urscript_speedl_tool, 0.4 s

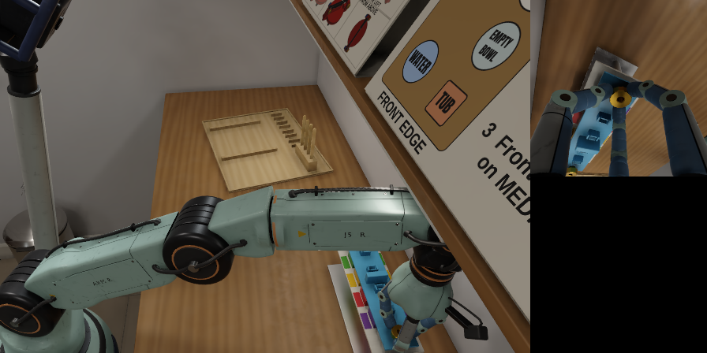R 226 621 379, -7 100 -3, -99 -7 -8, 22, tips 0 -17 146, 17 10 147, -17 11 146. Base. Camera 756, 0 62 79, 100 0 0

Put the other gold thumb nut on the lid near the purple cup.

speedl(in_tool([0.001, 0.001, 0.001, 0.04, 0.09, -1.65]), a=5)
rq_move(199)
set_thumb([0.000, -0.029, 0.008])
set_index([0.046, 0.020, 0.015])
set_middle([-0.042, 0.022, 0.016])
set_base([0.000, 0.000, 0.000])
